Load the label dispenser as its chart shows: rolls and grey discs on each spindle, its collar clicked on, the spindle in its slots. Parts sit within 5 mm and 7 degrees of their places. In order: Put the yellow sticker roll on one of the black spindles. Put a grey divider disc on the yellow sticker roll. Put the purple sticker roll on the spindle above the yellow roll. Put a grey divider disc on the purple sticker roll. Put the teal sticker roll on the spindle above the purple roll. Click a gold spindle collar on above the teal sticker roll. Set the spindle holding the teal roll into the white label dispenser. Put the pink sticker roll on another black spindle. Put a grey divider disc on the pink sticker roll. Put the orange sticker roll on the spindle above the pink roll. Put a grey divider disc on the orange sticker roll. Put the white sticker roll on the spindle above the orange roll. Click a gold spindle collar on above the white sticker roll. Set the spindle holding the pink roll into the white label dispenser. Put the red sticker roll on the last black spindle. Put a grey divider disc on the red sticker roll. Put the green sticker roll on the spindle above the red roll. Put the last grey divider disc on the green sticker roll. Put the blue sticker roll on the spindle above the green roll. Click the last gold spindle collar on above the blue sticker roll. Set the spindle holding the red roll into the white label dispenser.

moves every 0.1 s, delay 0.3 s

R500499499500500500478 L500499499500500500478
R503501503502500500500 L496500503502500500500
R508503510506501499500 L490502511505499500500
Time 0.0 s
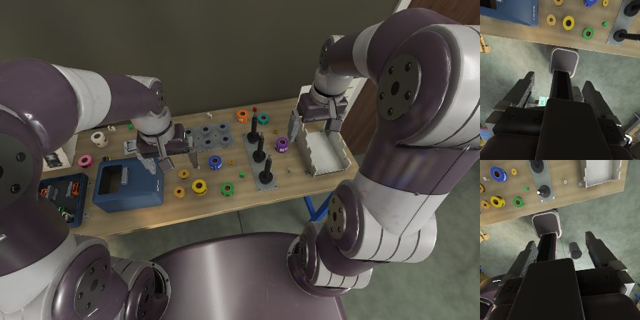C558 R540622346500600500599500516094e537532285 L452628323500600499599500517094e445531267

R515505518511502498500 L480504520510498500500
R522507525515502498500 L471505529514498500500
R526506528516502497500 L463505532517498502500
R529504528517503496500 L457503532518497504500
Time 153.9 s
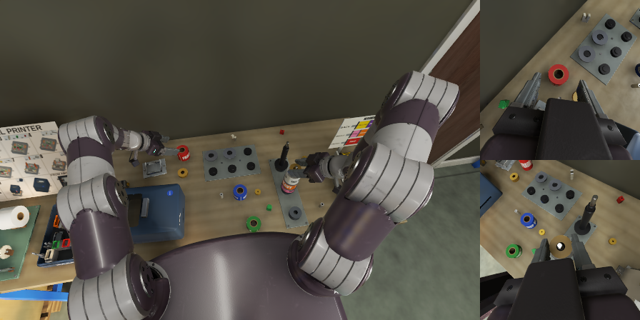C558 R543682355445574540558499581042e570571321 L423699389551575542563500423071e411602324

R500507499499500499500
R500508499
R500511499
R501513499
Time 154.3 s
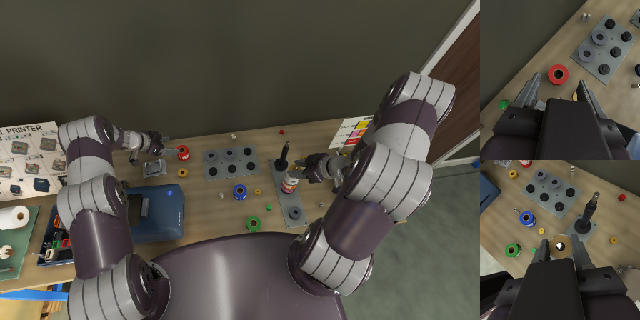C558 R543683355446574539558500581042e569572322 L423699389551575542563500423071e411601324

R501513499
R501510499
R501503499
R501496499
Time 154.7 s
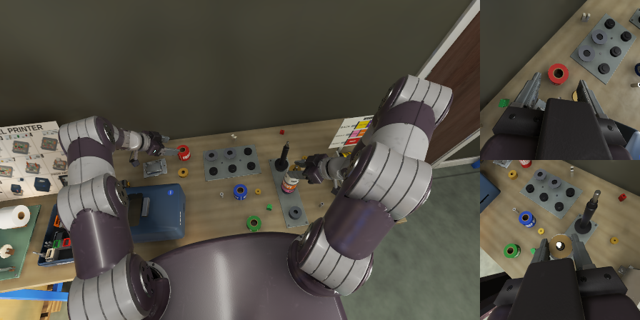C558 R543685356445574540558499581043e571574324 L423699390551575542563500423071e412602325

R501493499
R500492499
R500493498 L500498497
hold
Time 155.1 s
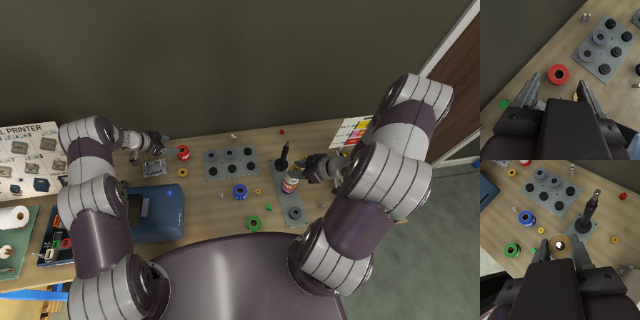C558 R543685355446575539558500581042e570573322 L423699389551575542563500423071e411602324

hold
hold
R500501499
R500502499500500500511
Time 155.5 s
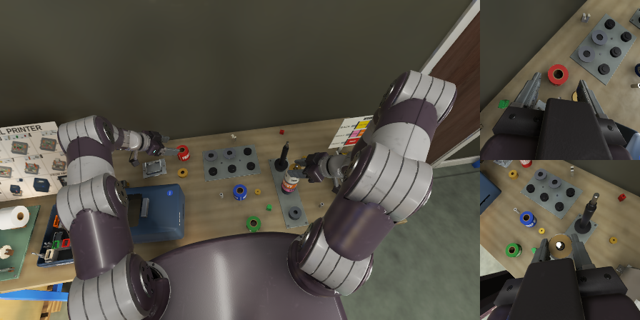C558 R543683355446575539558500581042e569571321 L423699389551575542563500423071e411601324

R500501498
hold
hold
hold
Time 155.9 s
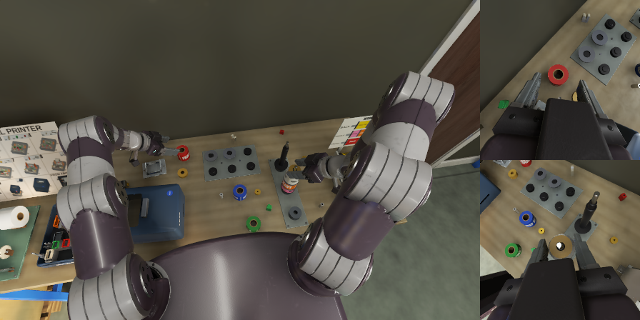C558 R543684355446575539558500581053e569572322 L423699389551575542563500423071e411601324

hold
R505493496
R510487491501501500500
R513487487502502501500
R514492485503502503520
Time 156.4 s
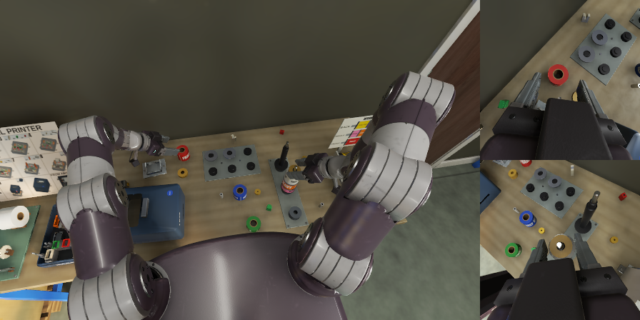C558 R543684355446575539558500581053e569572322 L423699389551575542563500423071e411601324

R514503482505505506500
R514515480508508509500
R513524479510509511500
R511528481510509511500
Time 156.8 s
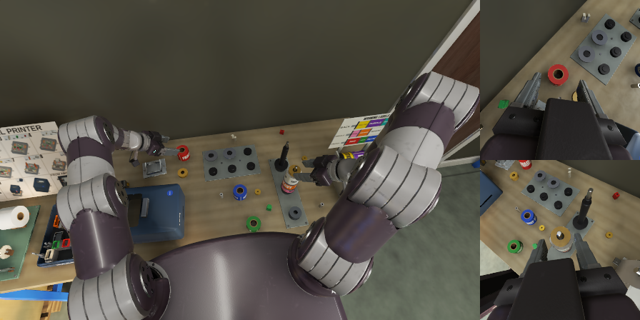C558 R548679350446573542560499580062e574568316 L423699389551575542563500423071e411601324

R504530489510510510500
R498530498509509509500
R493522505507507507500
R492512508505506505500
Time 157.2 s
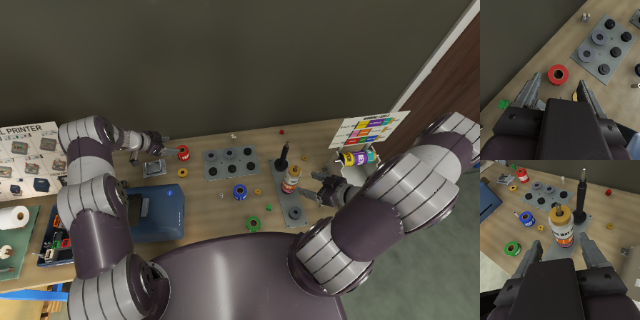C558 R553687342442559556568499573073e591587308 L423699389551575542563500423071e411602324

R494505505
R498501501
hold
hold
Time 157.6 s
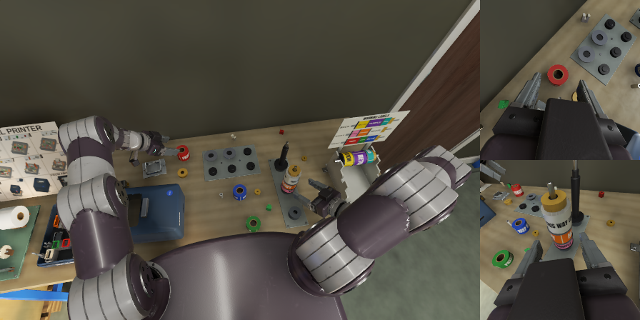C558 R552698342442544569577500564073e594606307 L423699389551575542563500423071e411602324

R497503504
R493507509
R489510513
R487511516
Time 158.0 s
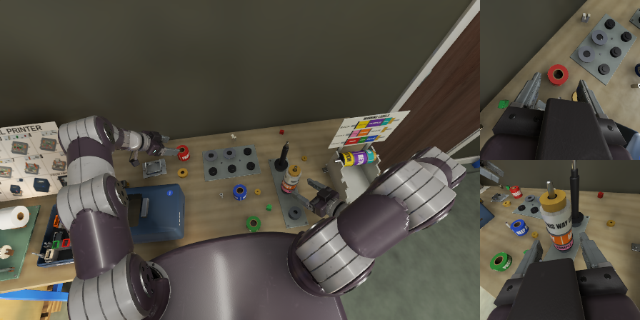C558 R551699343443542570578500563073e594607308 L423699389551575542563500423071e411602324

R488510515
R489507511
R492505508
R494504506
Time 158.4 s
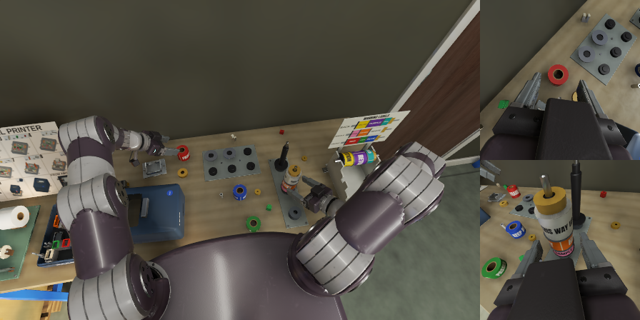C558 R548703348443542570578500563073e589611314 L423699389551575542563500423071e411602324

R497501503
hold
R499499499
R499499499500500500471
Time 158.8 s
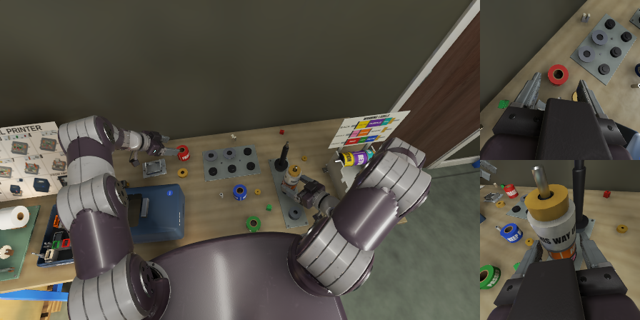C558 R543707354443542570578500563073e584614319 L423699389551575542563500423071e411601324

R500499499
hold
hold
hold
hold
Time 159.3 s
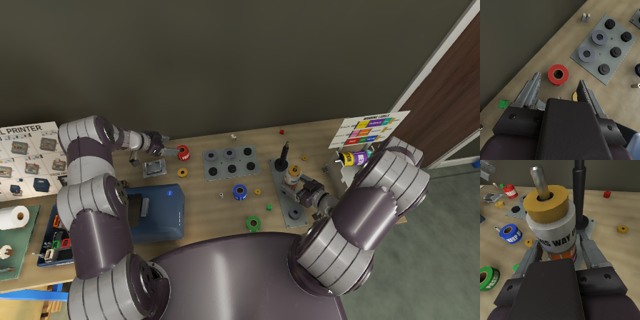C558 R543707354443542570578500563073e584614320 L423699389551575542563500423071e411601324

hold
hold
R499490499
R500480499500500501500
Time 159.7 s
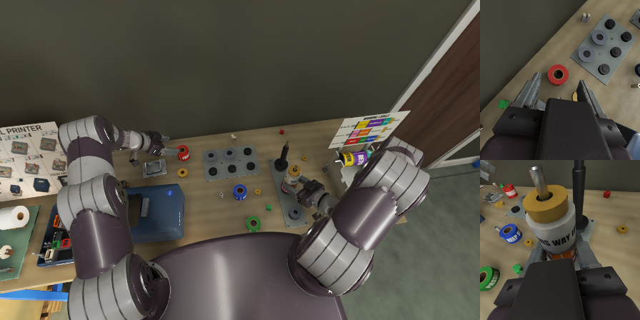C558 R543707354443543570578500563055e584614320 L423699389551575542563500423071e411601324

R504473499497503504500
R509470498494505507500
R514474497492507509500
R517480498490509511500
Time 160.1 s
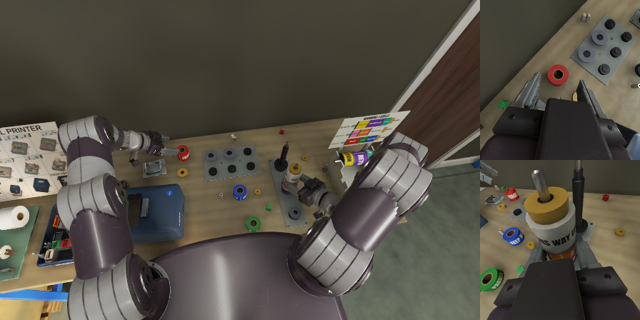C558 R543702354443543570578502562055e584610319 L423699389551575542563500423071e411601324

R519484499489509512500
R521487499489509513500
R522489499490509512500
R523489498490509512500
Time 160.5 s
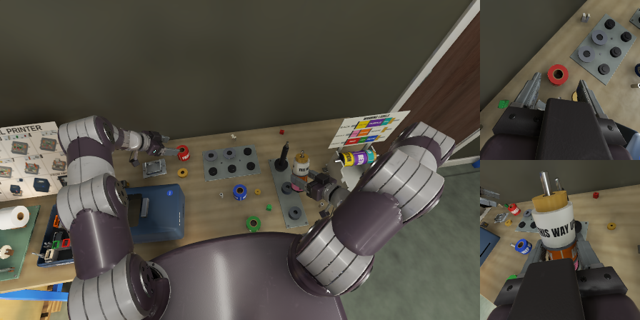C558 R550692354446545571584521550059e587598317 L423699389551575542563500423071e411601324

R523489498490509512500
R524491498489509511500
R524493498489509511500
R524494498489509512500
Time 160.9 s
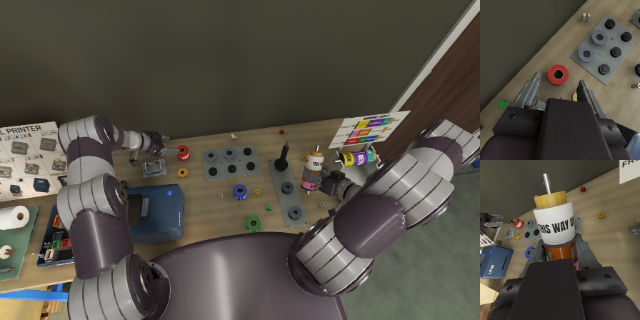C558 R560687353447547571584544532055e591591312 L423699389551575542563500423071e411601324

R524495499489509512500
R524495499490509511500
R524496498490510511500
R524498498489510512500
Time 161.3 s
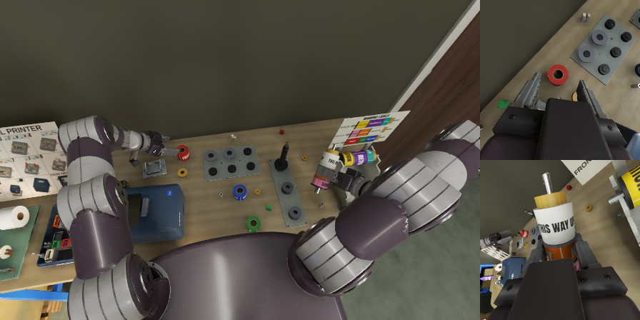C558 R571685353449550569577563512055e595587308 L423699389551575542563500423071e411602324

R524499498489509512500
R524500499489509511500
R524501499489510511500
R524502499489510511500
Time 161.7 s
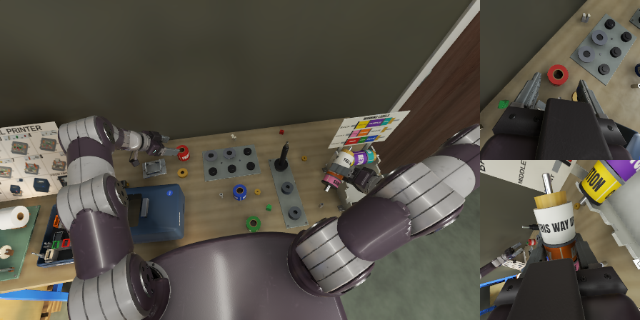C558 R582684353450553568565575489055e598586305 L423699389551575542563500423071e411602324

R524503499489509511500
R523504499489509512500
R523505499489510512500
R523506500489510511500
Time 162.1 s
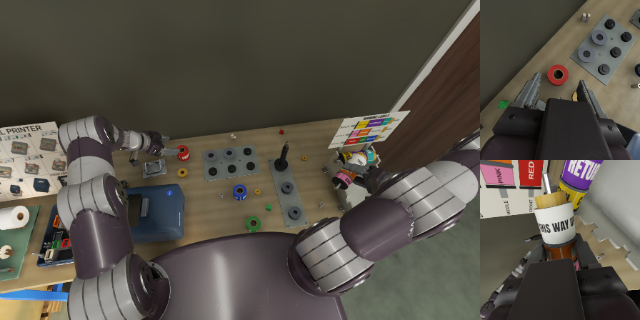C558 R593686353450556566548581467055e602587303 L423699389551575542563500423071e411602324

R521508502490509511500
R519509503490509510500
R514508502492508508500
R509505501494506506500
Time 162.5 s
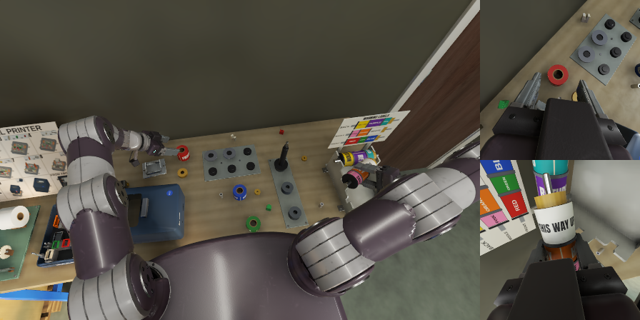C558 R604689354449558563527581447055e605593301 L423699389551575542563500423071e410602324

R504502500497503503500
hold
hold
R499497499
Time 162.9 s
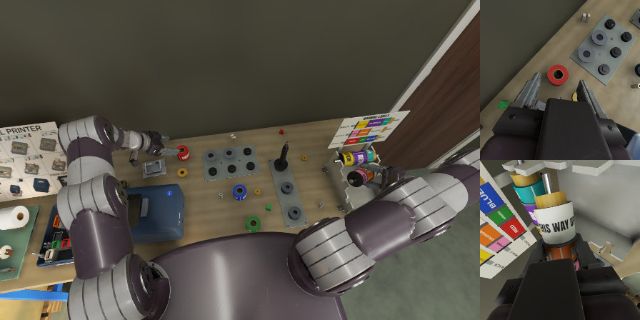C558 R610693355448559562511576436055e606600301 L423699389551575542563500423071e410602324

hold
R499497499
R499497499
R499497499
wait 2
R499498499501501500500
R499498500502506496500
R500498501502511492500
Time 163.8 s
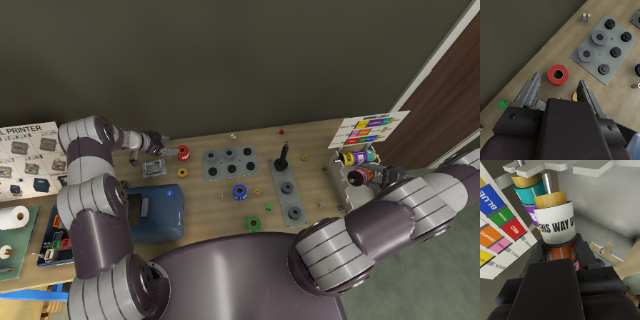C558 R610692355448559562511576436055e607600302 L423699389551575542563500423071e410602324

R500498500501513491500
R500498500502513491500
R500498500502513490500
R501499499501513491500
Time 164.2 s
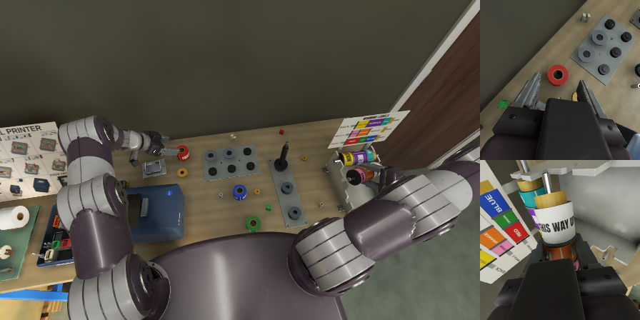C558 R610693356461562568510577437055e605596301 L423699389551575542563500423071e410602324

R500500498501508495500
R499501498
R499502499500500499500
R500503500
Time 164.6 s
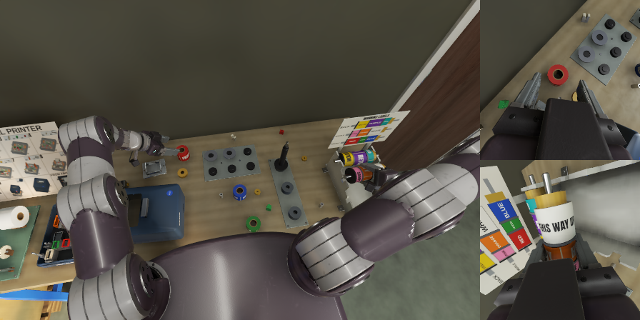C558 R611693356483564575508577436055e603590302 L423699389551575542563500423071e411602324

R499503500
R498503499
R498502499
R498503499
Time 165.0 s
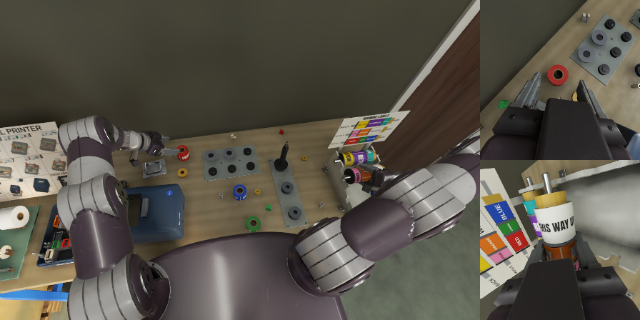C558 R611695357484564575509576436055e602591302 L423699389551575542563500423071e410601324

R499503499
R499504498
R499498498
hold
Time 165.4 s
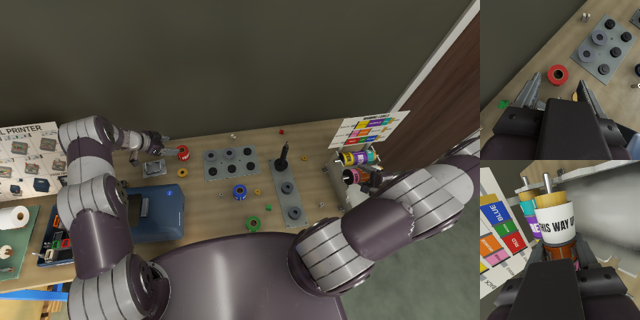C558 R610697357484564575508577436055e603593303 L423699389551575542563500423071e411602324

hold
R499498498
hold
hold
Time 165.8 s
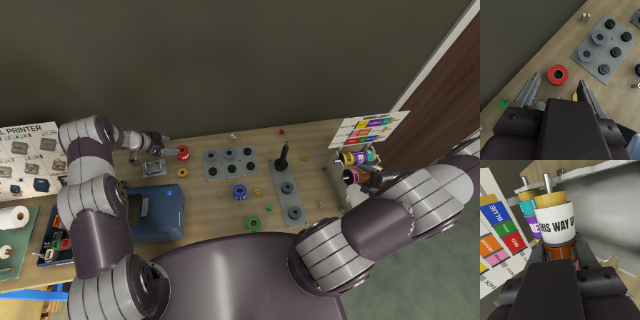C558 R610697357484564575508577436055e603593303 L423699389551575542563500423071e411602324

hold
R499494497
R499489496
R500486496
R500487496
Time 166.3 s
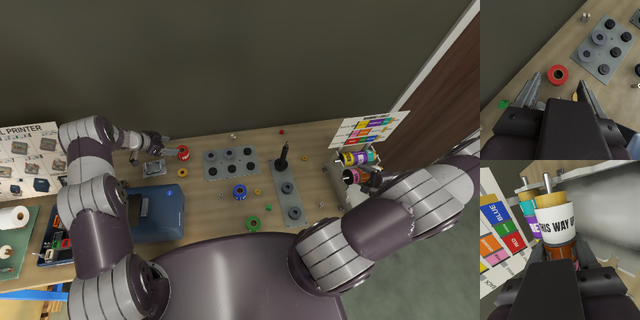C558 R610697357484564575508577436055e603593303 L423699389551575542563500423071e411602324

R500492497
hold
R499498499
hold
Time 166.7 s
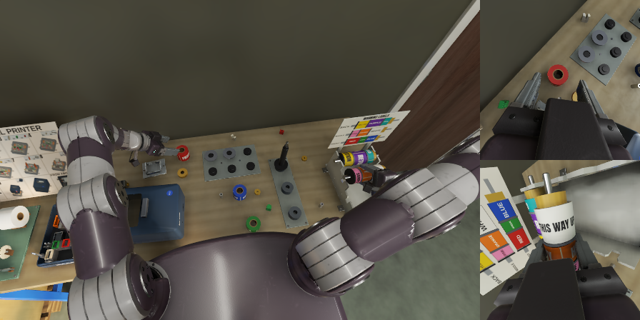C558 R610693356484564575509576436055e602589301 L423699389551575542563500423071e410602324

hold
hold
R499498498
hold
R499498498
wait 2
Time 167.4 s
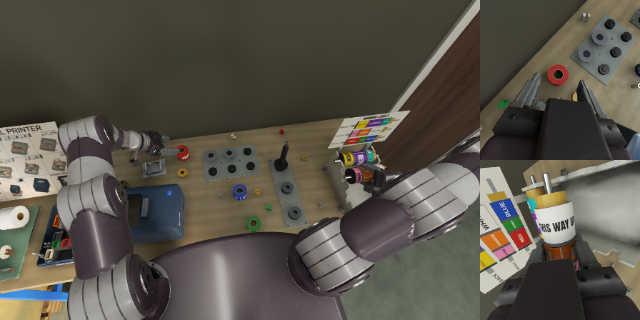C558 R610692355484564575509576436055e602588301 L423699389551575542563500423071e411602324

R500498500501501499500
R502498502501503496500
R504498503501505494500
R504498503501505494500
R502500502
R500502499
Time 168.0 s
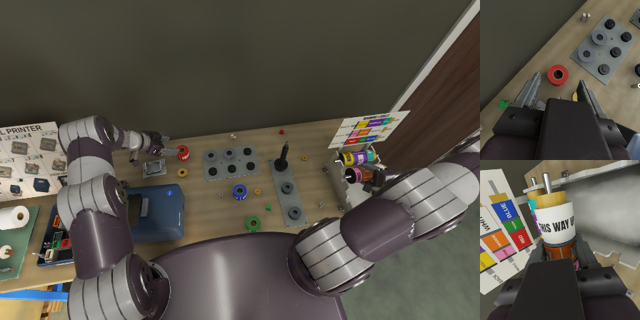C558 R611692356487564576509577436055e602588302 L423699389551575542563500423071e410602324

R499503499
R499503499501500499500
R499504499
R499504499
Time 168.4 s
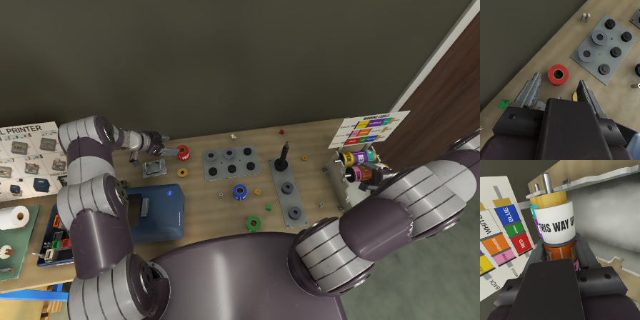C558 R612693357494564576510576436055e601589303 L423699389551575542563500423071e411602324

R498503499
R498502499
R498503499
R498504499
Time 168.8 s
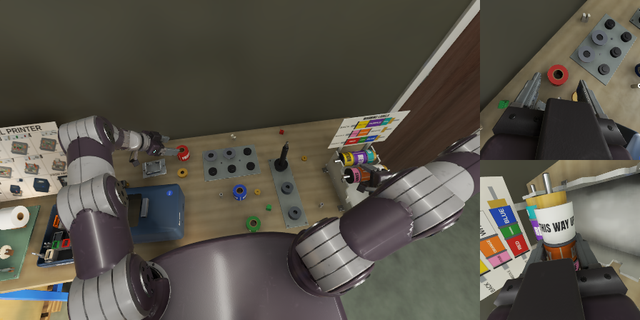C558 R612696357494564577511577437055e601592303 L423699389551575542563500423071e411602324

R498504498
R498503498
R498503499
R497503500
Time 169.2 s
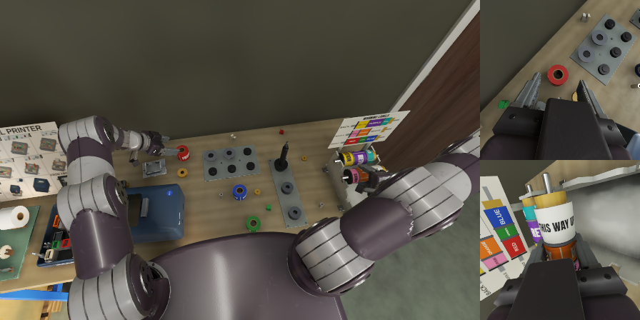C558 R612698358494564577511577437055e601594304 L423699389551575542563500423071e410602324

R497504500
R497504500
R497504499
R498504498
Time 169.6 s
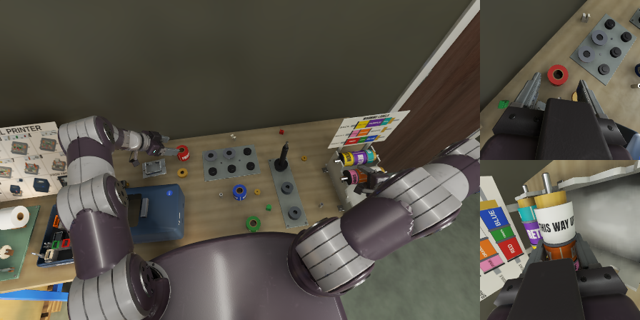C558 R612700358494564577511577437055e601596304 L423699389551575542563500423071e410602324

R498504498
R498503498
R497503498
R497504498
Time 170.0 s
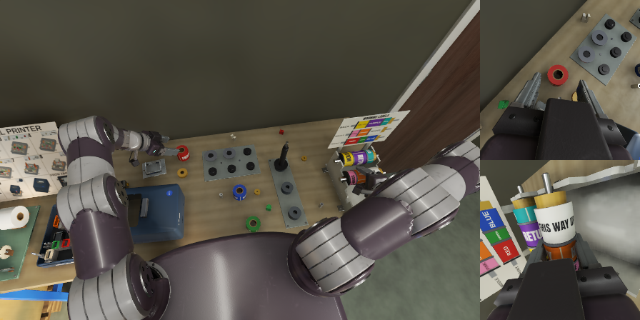C558 R612703358494564577511577437055e602598305 L423699389551575542563500423071e410602324

R497505498
R498504498
R498503498
hold
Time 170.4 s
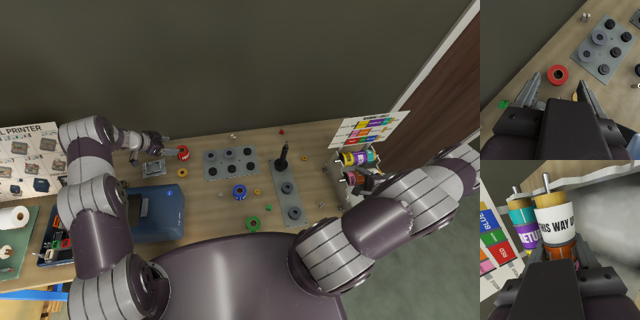C558 R612705358494564577511577437055e602601305 L423699389551575542563500423071e410602324

R499498499
R498498498
hold
hold
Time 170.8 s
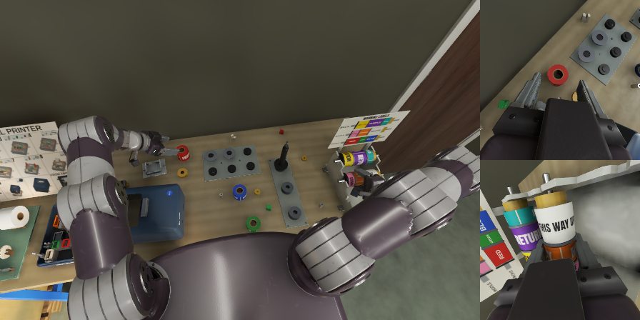C558 R612707359494564577511577437055e602602305 L423699389551575542563500423071e410602324

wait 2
R498498498500500500510
R498499498
hold
R499499499
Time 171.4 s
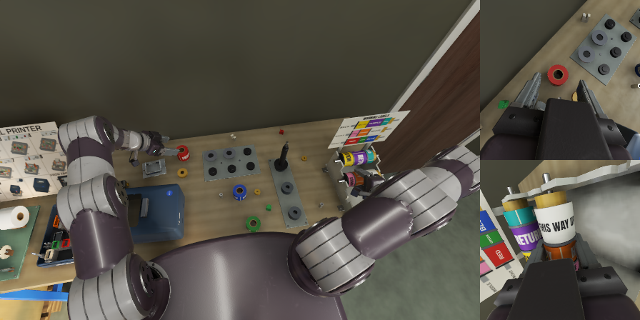C558 R612707358494564577511577437055e602602305 L423699389551575542563500423071e410602324

hold
hold
hold
hold
